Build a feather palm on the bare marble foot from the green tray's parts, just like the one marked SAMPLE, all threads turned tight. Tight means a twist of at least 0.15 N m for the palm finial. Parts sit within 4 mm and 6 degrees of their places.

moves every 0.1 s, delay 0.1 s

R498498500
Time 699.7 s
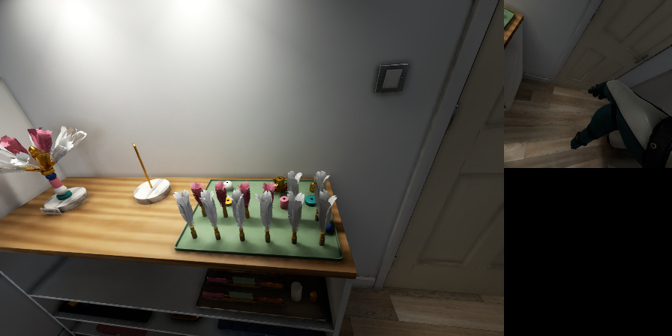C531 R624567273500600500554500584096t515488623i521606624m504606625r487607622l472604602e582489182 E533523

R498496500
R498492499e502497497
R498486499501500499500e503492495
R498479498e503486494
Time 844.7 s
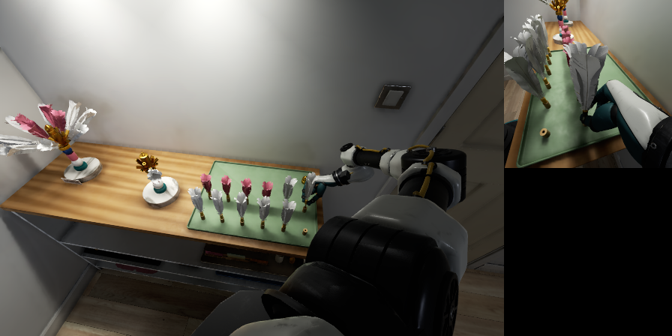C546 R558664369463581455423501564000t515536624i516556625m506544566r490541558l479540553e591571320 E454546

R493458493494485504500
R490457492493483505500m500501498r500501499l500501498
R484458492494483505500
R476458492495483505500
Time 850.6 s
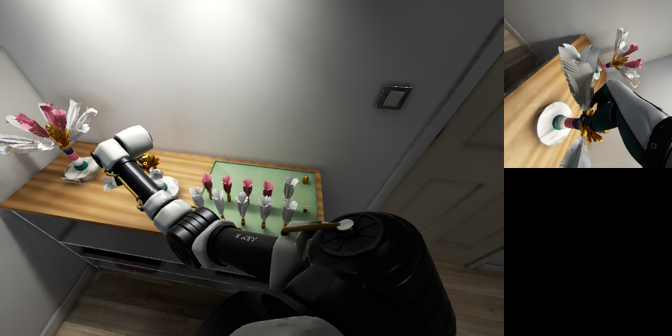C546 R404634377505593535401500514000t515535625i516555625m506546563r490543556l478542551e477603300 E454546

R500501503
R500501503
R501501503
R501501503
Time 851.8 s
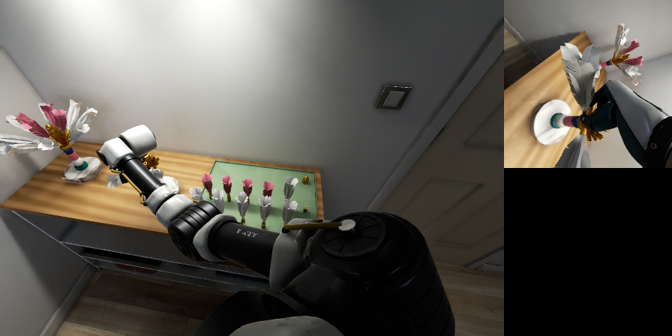C546 R405637380505593535401500513000t515535625i516555625m506546563r490543556l478542551e478601303 E454546

R505499498501490500500
R507499499501486500500
R509498499500483500500
R510499499499482500500
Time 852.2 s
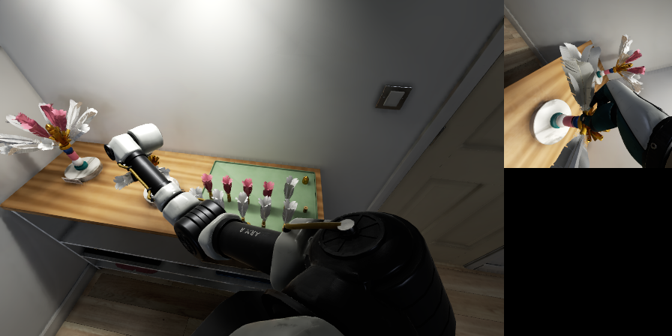C546 R408637380497593536400500491000t515535625i516555625m506546563r490543556l478542551e481603305 E454546

R510499500500480500500
R509498501500480500500
R509498501500480500500
R509499502500480500500
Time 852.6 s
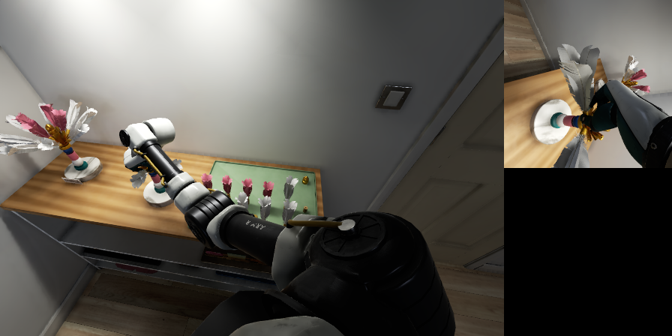C546 R411637380488593534406500467000t515535625i516555625m506546563r490543556l478542551e485601311 E454546

R509499502499480500500
R509498503499480500500
R508498503500481500500
R507498503500484500500
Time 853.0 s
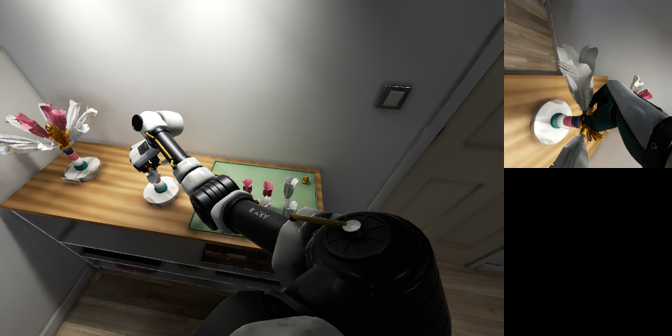C546 R414637381478593529420500440000t515535625i516555625m506546563r490543556l478542551e486595319 E454546

R504498501500488500500
R503498500500492500500t503512496
hold
R501499499
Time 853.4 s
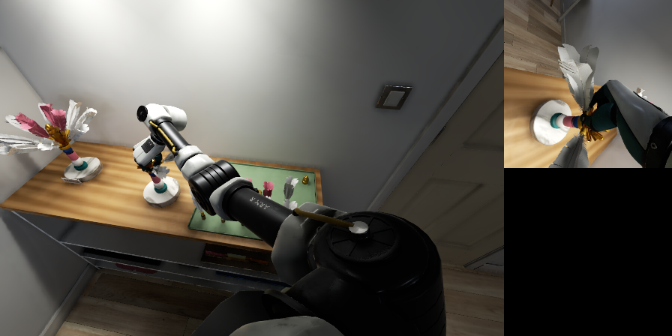C546 R415637382476593527427500432000t515535625i516555625m506546563r490543556l478542551e486589322 E454546

hold
R501498498500500500500
hold
hold
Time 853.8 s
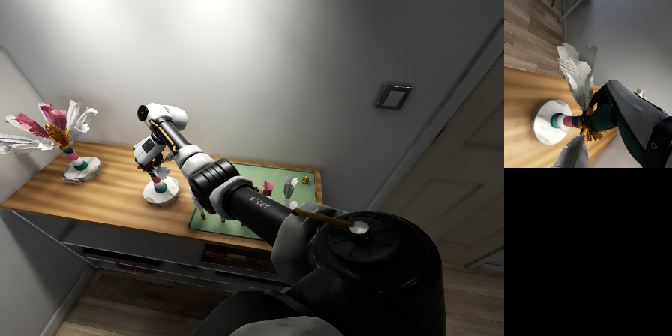C546 R415637382476593526427500432000t515535624i516555625m506546563r490543556l478542551e486589322 E454546

hold
R500498498t501508498i501492498
R500497498t500502500i500498500
R501494497t500498500i500501500
R502490496t500496500i499503500
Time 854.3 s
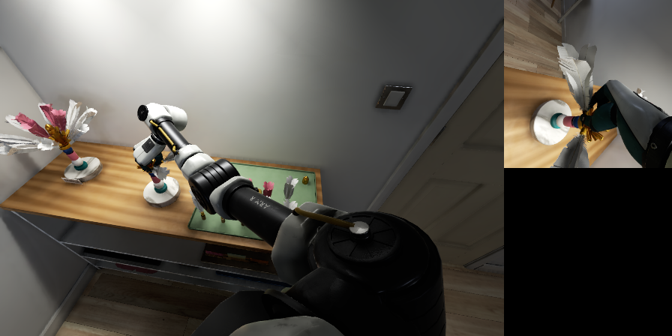C546 R415636382476593526427500432002t515534625i516556626m506545563r490543556l478542551e486590322 E454546

R504485495500501500500t500494499i499507499m500500501r500500501l500500501
R506480494499502501500t500491499i499511499m500498504r500500503l500499504
R509478495498506503500t500495500i499509500m500497506r500499503l500499503
R511479496498509504500t500498500i499505500m500499505r500498507l501498505
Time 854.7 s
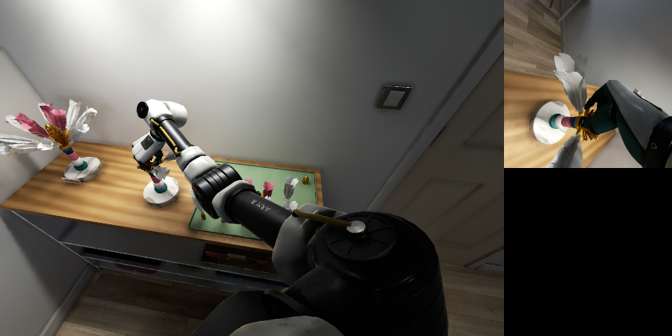C546 R418629380475593526424498435014t515526624i515566625m506544566r490542559l478541554e489595321 E454546

R513481497497513505500i500501500m500500503r500499504l501500503
R514483497495516506500m500500502r500500504l500500503
R516485498495518507500m500500502r500500502l500500502
R518486497495518508500m500500502r500500502
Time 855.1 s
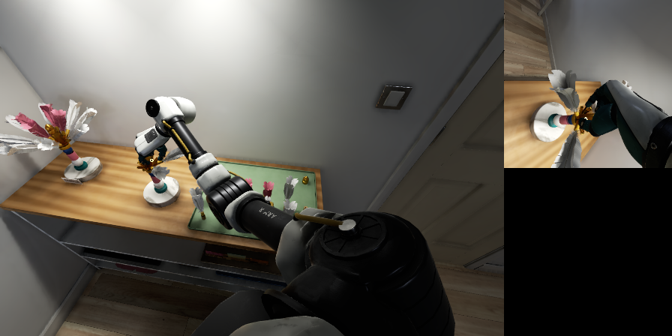C546 R422623380473593526414489451014t515527624i515568625m506543569r490541563l478540557e498605319 E454546

R520489496495518508500m500500502l501500501
R521491495495518507500m500500502r500500502l501500501
R523494493495518507500m500500502
R524496492495518508500m500500502r500499501
